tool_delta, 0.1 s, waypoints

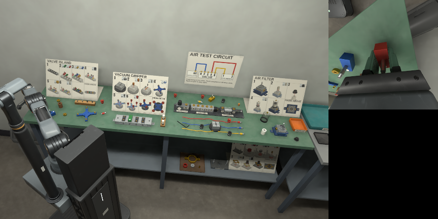R -895 1284 1322, 0 100 0, -93 0 37, 26. Base. Camera 1323, 4 68 73, 100 -5 0

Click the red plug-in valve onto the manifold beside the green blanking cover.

R497486429500500530491 B500500500
